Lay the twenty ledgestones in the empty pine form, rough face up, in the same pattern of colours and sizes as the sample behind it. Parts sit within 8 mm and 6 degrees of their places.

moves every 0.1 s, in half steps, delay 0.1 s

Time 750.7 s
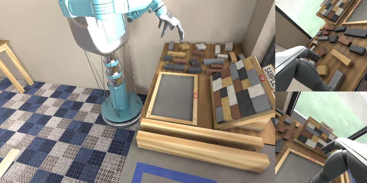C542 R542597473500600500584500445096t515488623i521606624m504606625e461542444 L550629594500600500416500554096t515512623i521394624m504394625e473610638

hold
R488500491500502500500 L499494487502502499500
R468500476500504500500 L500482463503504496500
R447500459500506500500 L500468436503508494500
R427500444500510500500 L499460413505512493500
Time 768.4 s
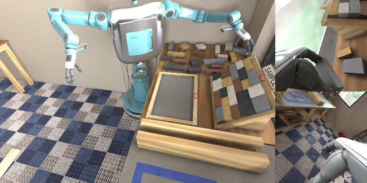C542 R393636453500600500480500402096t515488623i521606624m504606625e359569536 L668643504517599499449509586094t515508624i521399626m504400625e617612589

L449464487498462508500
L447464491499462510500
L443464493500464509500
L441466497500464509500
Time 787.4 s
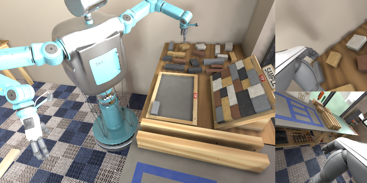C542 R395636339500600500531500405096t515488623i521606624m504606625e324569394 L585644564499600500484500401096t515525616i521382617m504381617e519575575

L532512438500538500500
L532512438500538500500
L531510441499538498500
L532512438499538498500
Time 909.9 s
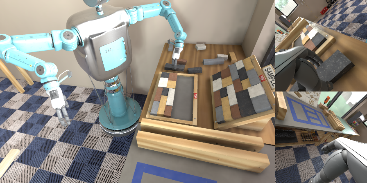C542 R403636376500600500531500405096t515488623i521606624m504606625e332569431 L558673513500600500533500594054t515487624i521419626m504418625e546590593

Lt501477496i500514498m500509498
Lt502471494i499519497m500511498
hold
L500500500t502471493i499520496m501513497
L500488500
L500464500
L495436491500494500500
L485412477501486502500
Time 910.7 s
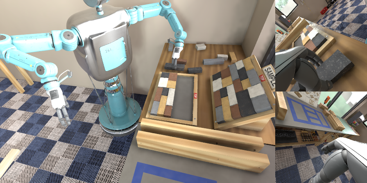C542 R404636376500600500531500405096t515488623i521606624m504606625e332569431 L558670514500600500533500594050t515485624i521421625m504421625e546589594

L473422460502478503500
L465454446502470503500
L459482436503464505500
L456492433501462506500
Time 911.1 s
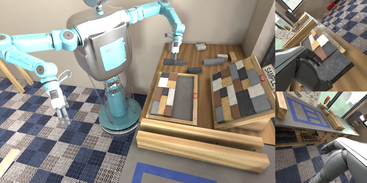C542 R403636376500600500531500405096t515488623i521606624m504606625e332569431 L553657507499600502519498598050t515485624i521421625m504421625e545588595

L455496436501462506500
L457496435503462505500e531492437
L457496435503462505500
L458496434503462505500
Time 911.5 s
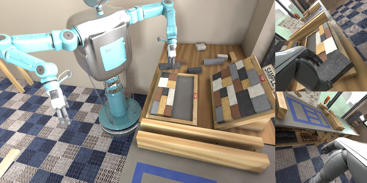C542 R404636377500600500531500405096t515488623i521606624m504606625e332569431 L543656493494600503493496600049t515485624i521421625m504421625e551587585

L457498435503462505500
L457496435503462505500
L457496435505462504500
L457496435505462504500e508504392
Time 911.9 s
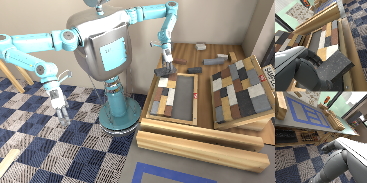C542 R404636376500600500531500405096t515488623i521606624m504606625e332569432 L534656479490599504466493594049t515485624i521421625m504421625e556588567

L457498435506462506500e500504390
L457496435506462506500e491504390
L458496437506462503500e482508391
L458496437506464503500e474508393
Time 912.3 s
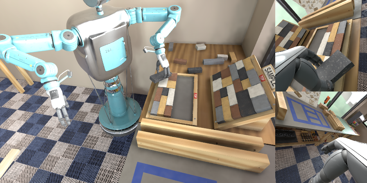C542 R404636376500600500531500405096t515488623i521606624m504606625e332569431 L526656467486599505445488583049t515485624i521421625m504421625e557589544

L457498435507464505500e469504396
L458498434508464502500e461504398
L458496434508464502500e452506403
L458496437508464502500e447506410
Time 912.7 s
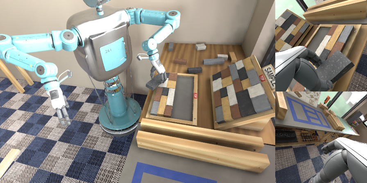C542 R404636376500600500531500405096t515488623i521606624m504606625e332569431 L516656452482598507424482562049t515485624i521421625m504421625e550591522

L459496438508464502500e442506418
L460498440508466502500e439508424
L464498449506472503500e444506437
L473498460505478502500e454504455
